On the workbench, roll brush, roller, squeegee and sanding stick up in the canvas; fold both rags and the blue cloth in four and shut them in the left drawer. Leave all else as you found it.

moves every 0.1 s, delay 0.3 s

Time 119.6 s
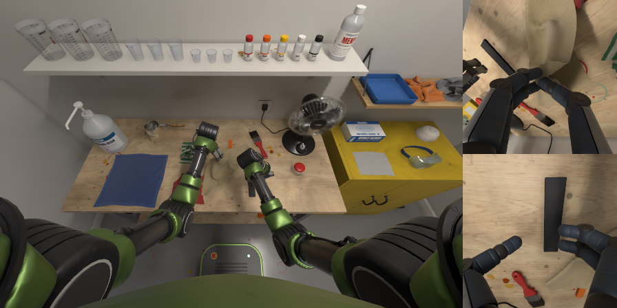C558 R536719346500600500400500492046t500468630i512532631m488532631e550656264 L484701369531594487434532568000t500504645i512495646m488495646e457650281 E500558

R495523499
R499519499
R500513499
R500507499
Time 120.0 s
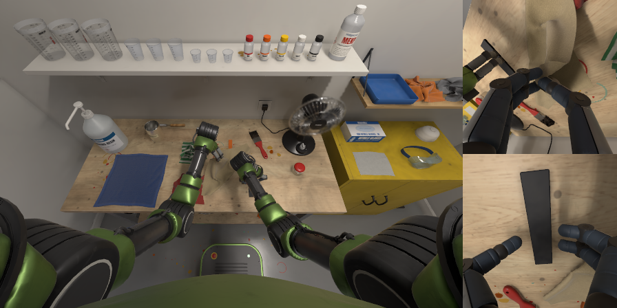C558 R530730346500600500400500499046t500468630i512532631m488532631e547654269 L484701369531594487434532568000t500504645i512495646m488495646e457650280 E500558

hold
hold
hold
R500500499
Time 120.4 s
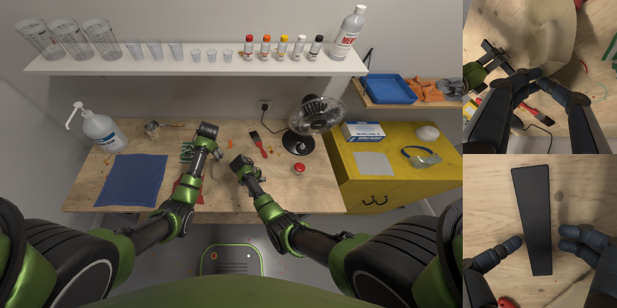C558 R530735346500600500400500499046t500468630i512532631m488532631e546654271 L484701369531594487434532568000t500504645i512495646m488495646e457650280 E500558

R500501499
R500502499
R500503499
hold
hold
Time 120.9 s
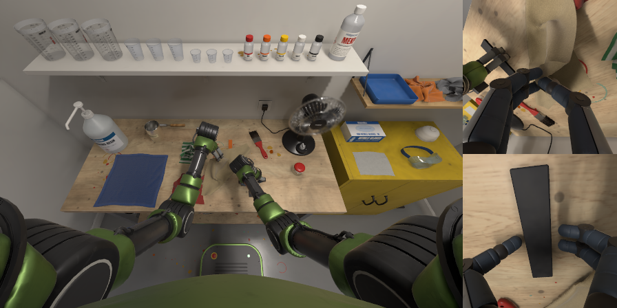C558 R530736346500600500400500499046t500468630i512532631m488532631e546654271 L484701369531594487434532568000t500504645i512495646m488495646e457650281 E500558

hold
Rt500504501i500495500m500495500
hold
Rt500505501i500495500m500495500
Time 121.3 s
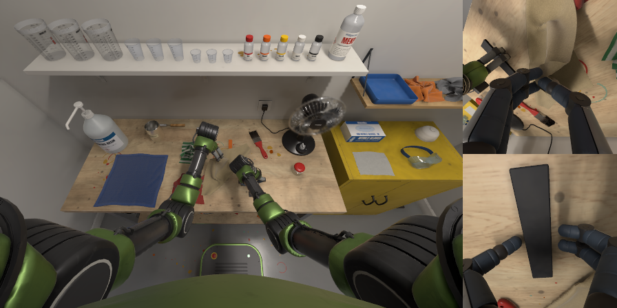C558 R530736347501600500400501499046t500468629i512531631m488531631e546654271 L484701369531594487434532568000t500504645i512495646m488495646e457650281 E500558

Rt500505500i500495500m500495500
Rt500505500i500495500m500495500
Rt500505500i500495500m500495500
Rt500500501i500495500m500495500
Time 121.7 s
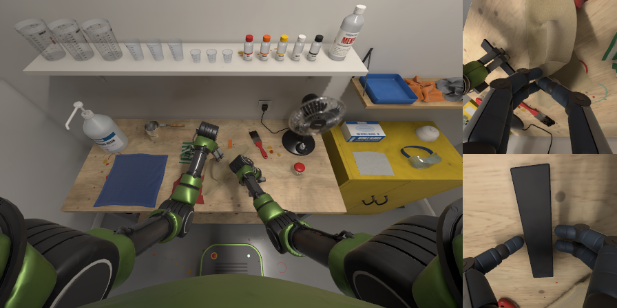C558 R530736347501600500400501499038t500471629i512526631m488526631e545654271 L484701369531594487434532568000t500504645i512495646m488495646e456650281 E500558

Rt500501500i500499500m500499500
Rt500503499i500498499m500498499
hold
Rt500505499
Rt500504499
Rm500498499
hold
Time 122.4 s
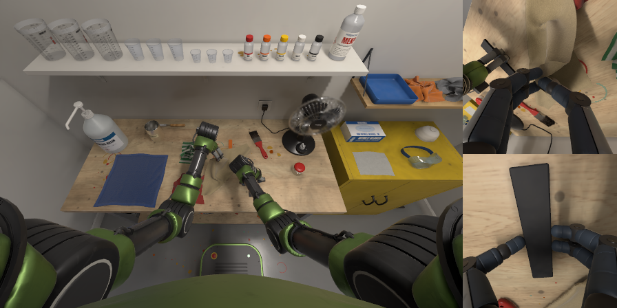C558 R530736347501600500400501499032t500473629i512522631m488522631e545654271 L484701369531594487434532568000t500504645i512495646m488495646e457650281 E500558

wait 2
R501499498
R504496498500498500500
R510495496500494500500
R517496494500490500500
R523498491500488500500
R526499489500489500500
